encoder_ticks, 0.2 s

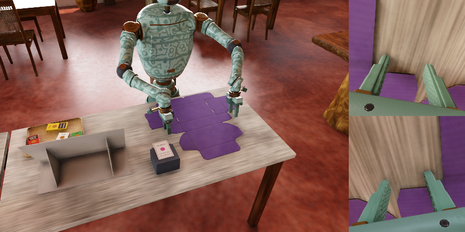R joints 76 28 -78 64 89 -85 -27, 634 -216 19, 20 1 -98, -98 3 -20, 50. L joints 84 26 -95 59 99 -76 -33, 641 217 18, 18 -1 -98, 98 -2 18, 50. Torso joints 288. Base. Camera 1662 -607 1020, -71 30 -63, 38 92 1
2907,2363,1164,2778,3062,1078,1742,50,3007,2345,971,2725,3176,1181,1676,50,288,0,0,2048

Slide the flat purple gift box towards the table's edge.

2904,2368,1162,2792,3057,1079,1753,50,3007,2352,968,2743,3170,1182,1689,50,288,0,0,2048
